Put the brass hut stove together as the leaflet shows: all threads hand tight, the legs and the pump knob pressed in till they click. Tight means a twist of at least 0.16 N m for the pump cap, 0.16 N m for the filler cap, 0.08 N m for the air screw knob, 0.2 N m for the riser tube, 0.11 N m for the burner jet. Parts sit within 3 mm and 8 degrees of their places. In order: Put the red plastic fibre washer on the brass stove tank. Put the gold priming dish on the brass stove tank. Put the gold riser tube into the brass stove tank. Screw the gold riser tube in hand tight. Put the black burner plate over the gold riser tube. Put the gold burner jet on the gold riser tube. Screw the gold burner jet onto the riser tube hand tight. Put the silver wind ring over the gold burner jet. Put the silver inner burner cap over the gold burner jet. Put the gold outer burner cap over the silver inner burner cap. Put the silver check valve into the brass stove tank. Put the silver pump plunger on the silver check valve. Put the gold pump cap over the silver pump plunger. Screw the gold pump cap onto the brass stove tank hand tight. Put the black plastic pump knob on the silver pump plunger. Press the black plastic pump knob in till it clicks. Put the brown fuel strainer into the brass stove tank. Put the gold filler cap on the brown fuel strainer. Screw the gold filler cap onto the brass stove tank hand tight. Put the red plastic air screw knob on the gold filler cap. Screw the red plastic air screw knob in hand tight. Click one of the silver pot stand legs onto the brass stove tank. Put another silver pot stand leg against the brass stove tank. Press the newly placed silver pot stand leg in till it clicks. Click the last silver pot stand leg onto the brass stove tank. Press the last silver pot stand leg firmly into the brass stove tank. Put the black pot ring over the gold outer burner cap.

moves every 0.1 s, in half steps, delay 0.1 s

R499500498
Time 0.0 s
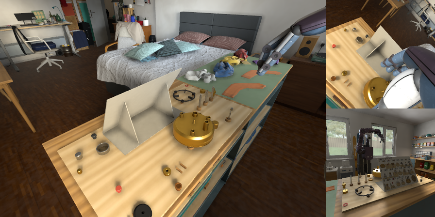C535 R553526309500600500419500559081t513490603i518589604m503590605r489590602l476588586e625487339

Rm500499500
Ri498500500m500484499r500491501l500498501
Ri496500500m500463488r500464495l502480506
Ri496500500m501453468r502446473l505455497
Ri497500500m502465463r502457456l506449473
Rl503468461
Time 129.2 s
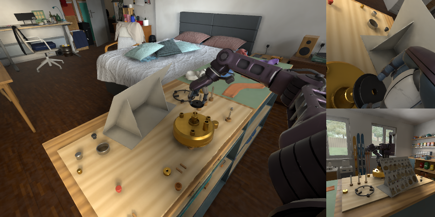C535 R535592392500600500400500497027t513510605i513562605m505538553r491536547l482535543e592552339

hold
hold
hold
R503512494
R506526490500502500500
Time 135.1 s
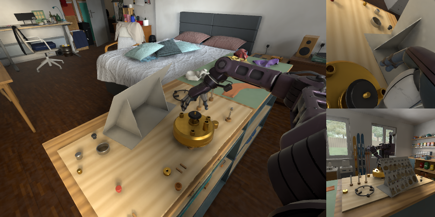C535 R533598390500600500400500498081t512490603i520589604m505589605r492534556l482533550e593552338

R423482466t500514500i500488500m500488500
R398490454t500511500i500490500m500488500
R384498449t500513500i500488500m500488500
R378504447t500508500i500488500m500488500
R377506446t500505500i500496500m500495500
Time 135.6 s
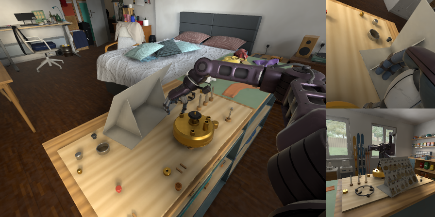C535 R509595380500600500400500498042t512514605i520567606m505568606r492534556l482533550e587548342

R378508447t500503500i500495500m500495500
R377512446i500498500m500498500e411468530
R377516446t501507499i499495499m500496499r500500498l500500498e400466527
R376518444t500501500i500498500m500498500r500500499l499500500e388472522
R378520447t500505499i500496499m500496499r500500499l500500499e385476512
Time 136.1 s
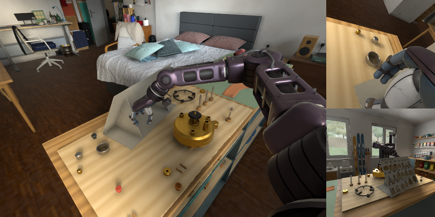C535 R477599366501600500400501498028t513520604i520560605m505561605r492534555l482533549e565540351

R377524446t500498500i500501500m501500500r500500501l500500501
R378526447
R380530446m500501501
R380534446
R384542449e378524464
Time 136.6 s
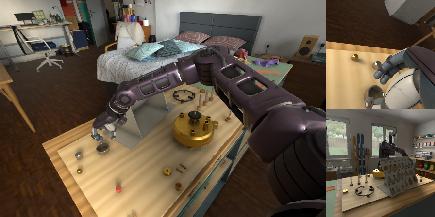C535 R445606353501600500400501498029t513519604i520561605m506561605r492534555l482533550e532537351

R387550451e381532453
R400562458
R418572466
R452568481
R482554492
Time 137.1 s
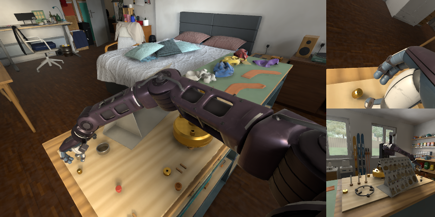C535 R419622342501600499400501498030t513518604i520561605m505560606r492534556l482533550e504548340

R497530499
hold
hold
hold
hold
hold
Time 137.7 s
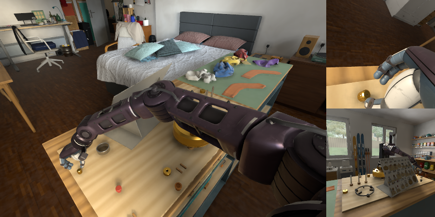C535 R418628342500600500400500498030t513518604i520561605m505560606r492534556l482533550e500555337

R502498499
hold
R503498498
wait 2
R501514497
R502530499
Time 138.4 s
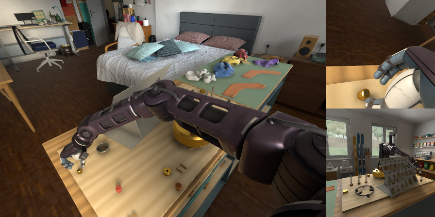C535 R418628342500600500400500498030t513518604i520561605m505560606r492534556l482533550e501555337

R502538499
R503536498
R502520496
hold
hold
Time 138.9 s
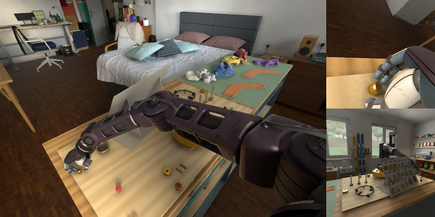C535 R418636342500600500400500498030t513518604i520561605m505560606r492534556l482533550e500561335

hold
R501500497t500504500i500496500m500494499
hold
Rt500504500i500496500m500494499
Rt500503500i500496500m500495500
Rt500503500i500496500m500496500
Rt500503500i500496500m500496500
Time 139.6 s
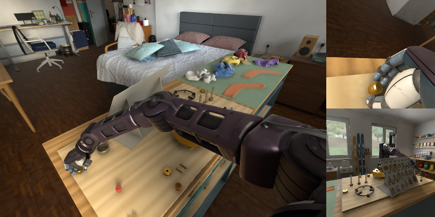C535 R418636342500600500400500498019t513523604i520556605m505553605r492534556l482533550e500561335

Rt500503500i500496500m500495500
Rt500503500i500496500
Rt500504500i500496500m500499500
R501498497t500501500i501500500m500499500
Rt500506498i500499499m500497498r500500499l500500499
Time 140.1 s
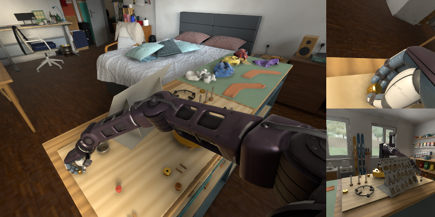C535 R418636342500600500400500498012t513525604i520550605m505549606r492534556l482533550e500561335

Rt500510496i499497498m500494497r500500497l501500498
R501486497t500506498i499498499m500496498
R501462497t500506498i499497499l501500498
R508434493500498500500t500507498m499496498r500500498l500500498e515440522
R523408484500494500500t500508498i499496499m499495498r500500498e526418534
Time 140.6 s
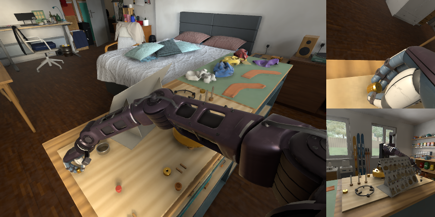C535 R418633342500600500400500498010t513527604i520550605m506548605r492534553l483533548e500559336

R542394476500488500500t500509498r500500498l500500498e547410542
R564392466499482498500t500510497i499495498m500495498r500500498e570414543
R579400462499474498500t500512496i499494498m500494497r500500498l501501498e580428540
R589406459499468498500r500500498
R594414463499462498500i500493498r500501498l500501498
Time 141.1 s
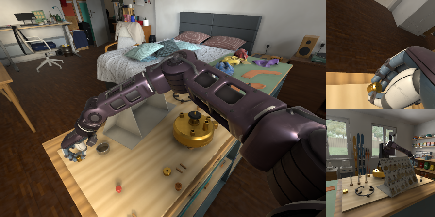C535 R428610337500600500401500488008t513528604i519550605m505548605r492533550l482533545e515537346

R599416467499456498500
R602418477499450498500
R604418489499442498500
R598422511499434498500m500495498r500501499l500501499
R585430537499426498500e543500503
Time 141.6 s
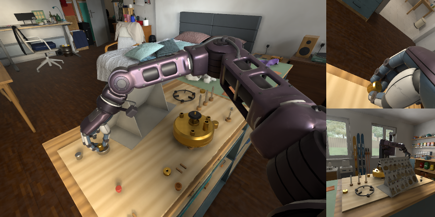C535 R456585330499600501415500447007t512529603i521550605m505546604r492534548l482534543e540532352

R559450551499432498500e513494499
R527478551499450498500e486498499
R506496535499470498500t501512496i498492497r499501500
R499500514
hold
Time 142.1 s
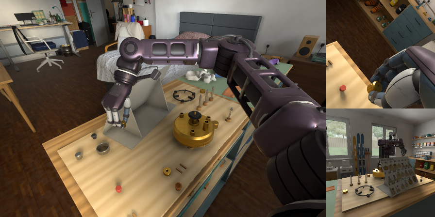C535 R470575341499600500451500413007t512529603i521550605m505546604r492535547l482535542e544532352

hold
hold
hold
R501500497
R501500497
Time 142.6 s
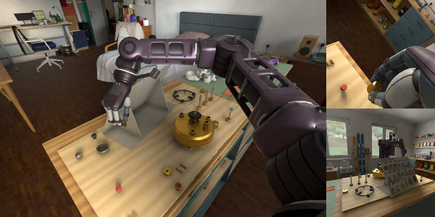C535 R470575341500600500452500412007t512529604i521550605m505546604r491536547l482535542e543532352

hold
R499500498
hold
hold
B500499499
B499494495
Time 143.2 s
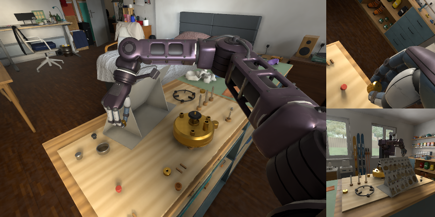C535 R469575341500600500452500412007t512529604i521550605m505546604r491536547l482535542e543532352

Rt502512496 B497483486
B495471476
B493461467
B491454461
B490449457
